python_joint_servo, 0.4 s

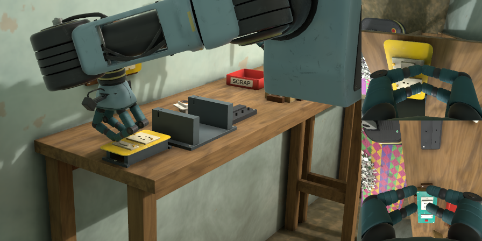R joints 104 91 -104 108 -90 89 -163, 395 -431 143, 0 0 -100, 100 0 0, 14, tips 19 -15 109, 19 15 109, -19 15 109, -19 -15 110. L joints 71 32 -85 92 -101 82 64, 470 102 31, -6 -11 -99, 99 8 -7, 0, tips 19 6 109, 19 -6 109, -19 -5 108, -19 5 109. Torso joints 673. Base. Camera -313 898 434, 59 -75 -31, -79 -62 0
right.servo_j([1.809, 1.590, -1.823, 1.886, -1.568, 1.552, -2.847])
right.gripper.move(0.014)
right.move_thumb(0.019, -0.015, 0.109)
right.move_index(0.019, 0.015, 0.109)
right.move_middle(-0.019, 0.015, 0.109)
right.move_ring(-0.019, -0.015, 0.110)
left.servo_j([1.239, 0.559, -1.482, 1.603, -1.758, 1.434, 1.112])
left.gripper.move(0.000)
left.move_thumb(0.019, 0.006, 0.109)
left.move_index(0.019, -0.006, 0.109)
left.move_middle(-0.019, -0.005, 0.108)
left.move_ring(-0.019, 0.005, 0.109)
torso.move(0.673)
base.move(0.000, 0.000, 0.000)

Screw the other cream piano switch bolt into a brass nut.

right.servo_j([1.810, 1.590, -1.823, 1.887, -1.568, 1.553, -2.845])
right.gripper.move(0.013)
right.move_middle(-0.019, 0.016, 0.109)
left.servo_j([1.290, 0.549, -1.554, 1.616, -1.709, 1.492, 0.006])
left.move_thumb(0.019, -0.002, 0.103)
left.move_index(0.019, 0.006, 0.099)
left.move_middle(-0.019, 0.005, 0.100)
left.move_ring(-0.019, -0.006, 0.100)
